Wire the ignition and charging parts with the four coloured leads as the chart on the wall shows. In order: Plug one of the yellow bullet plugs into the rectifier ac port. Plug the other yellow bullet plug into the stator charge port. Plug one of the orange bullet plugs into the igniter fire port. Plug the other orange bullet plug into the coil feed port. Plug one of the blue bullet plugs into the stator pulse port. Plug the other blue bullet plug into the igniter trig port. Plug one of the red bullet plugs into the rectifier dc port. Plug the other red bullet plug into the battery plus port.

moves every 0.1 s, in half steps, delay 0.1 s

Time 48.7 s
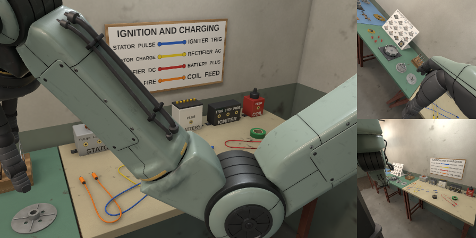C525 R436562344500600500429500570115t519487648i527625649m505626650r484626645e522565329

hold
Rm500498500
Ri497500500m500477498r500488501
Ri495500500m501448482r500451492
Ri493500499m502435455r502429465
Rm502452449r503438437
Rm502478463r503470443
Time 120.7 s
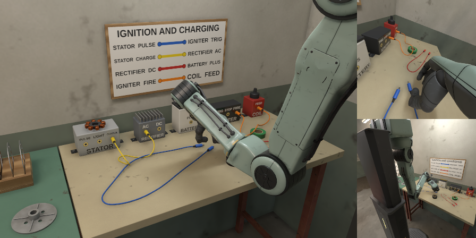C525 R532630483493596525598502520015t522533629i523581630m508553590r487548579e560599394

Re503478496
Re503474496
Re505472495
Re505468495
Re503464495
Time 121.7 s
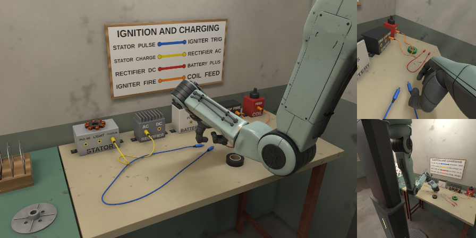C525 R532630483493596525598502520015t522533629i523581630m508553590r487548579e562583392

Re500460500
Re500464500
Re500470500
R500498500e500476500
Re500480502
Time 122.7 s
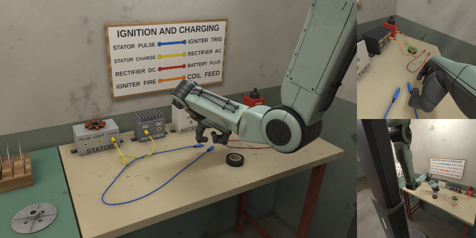C525 R532630483493596526598502520015t522533629i523581630m508553590r487548579e562569392

hold
R500500500498502500500
R500500500496504499500
R498500500494506499500
R498500500489510496500
R498502500483516493500
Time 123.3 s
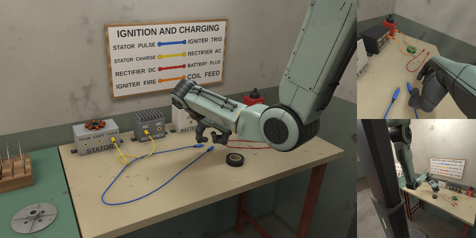C525 R532630483494597523598502518015t522533629i523581630m508553590r487548579e560569394

R498502502479518492500
R500500502481516494500
R500500500484512497500
R500500500490508498500
R500500500494504499500
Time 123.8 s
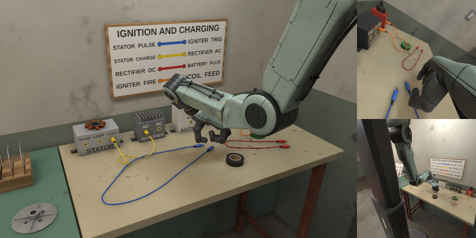C525 R532631482502600508600498504015t522533629i523581630m508553590r487548579e553565405

hold
hold
hold
R500502500
R502506502
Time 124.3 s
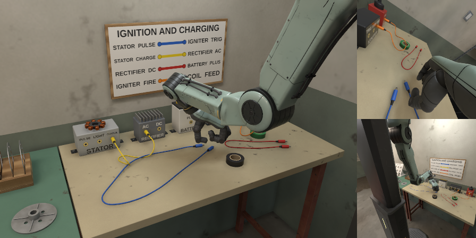C525 R532631482503600505600497502015t522533629i523581630m508553590r487548579e552565406

R500516508
R500526512500502500500
R499534514
R502536513
R501528506
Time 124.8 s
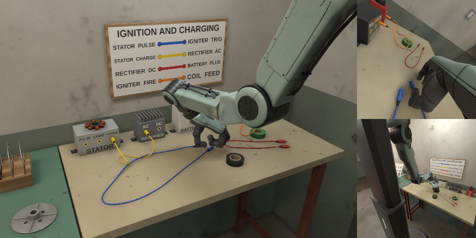C525 R532638485503600505600497501015t522533629i523581630m508553590r487548579e550563409

R499518504
R500510502
R500506500
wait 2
Rt500503500i500497500
Rt500504500i500495500
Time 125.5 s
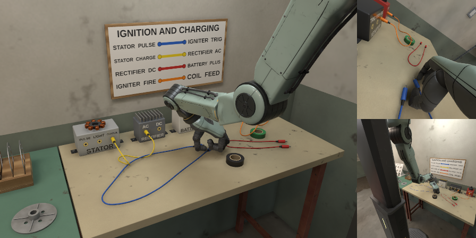C525 R532642485503600505600497501015t522533628i523581630m508553590r487548579e549562411

hold
Ri500495500
Rt500502500i500495500
hold
Rt500502500i500495500
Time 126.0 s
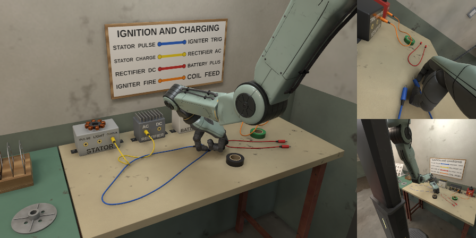C525 R532642485503600505600497501007t522537628i524574630m508553590r487548579e549562411

Rt500498500i500495500
Rt501507497i501492496m500500498r500500499
Rt502517491i503485490m500500496r500500497
Rt504526486i505480486r500500496
Rt503521489i504483489m500500496
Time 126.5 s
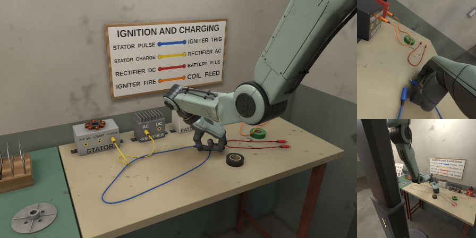C525 R532642485503600505600497501000t522542626i525567628m508553587r487548578e549562411

Rt503522489i504480488m500500496r500500497
Rm500500496r500500497
Ri505479487m500500496r500500497
Ri504479486m500500496r500501497
Rr500501497
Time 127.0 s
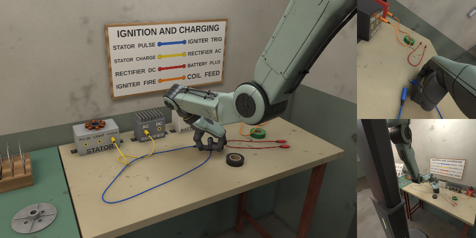C525 R532642485503600505600497501000t522544627i525567629m508553581r487548573e549562411

Rm500500497r500501497
R500498500m500501497r500501497
R500490500
R500482500
R500470500t504521487r499502499
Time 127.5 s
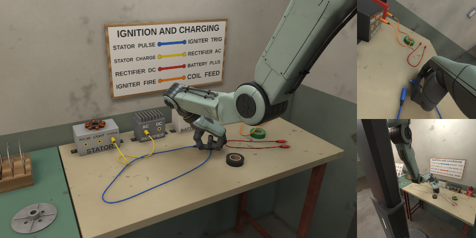C525 R532640485503600505600497501000t522544627i525567630m508554576r487550568e549563411

R498456500
R492448498
R481446494502500502500
R462446488504498509500
R438448482507494516500
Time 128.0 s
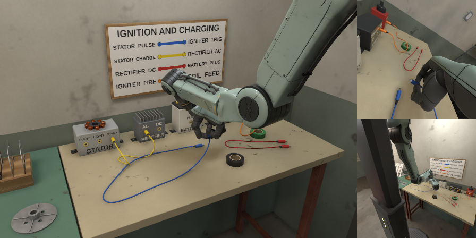C525 R529627484501600506600499501000t522544627i525567630m508554576r486552568e550564409

R417456477508494520500
R402470472506494524500
R392482470504496523500
R386492469502496523500
R382498470502496523500
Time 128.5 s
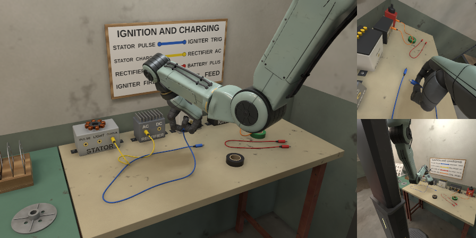C525 R503618477481597512598518507000t522544627i525567630m508554576r486552568e546564405

R382500468501494525500
R382500468503492527500
R384502467505492527500
R384502469505492527500
R384500469505492527500
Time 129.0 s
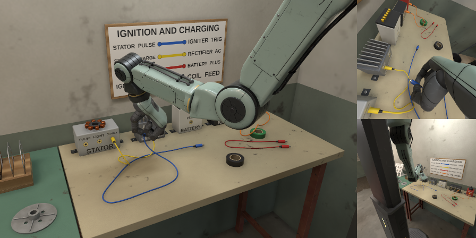C525 R469618468459590513591540514000t522544627i525567630m508554576r486552568e537561404

R386506469505492527500
R388514469505492527500
R395526473504492523500
R404536479502492521500
R425538487503494517500
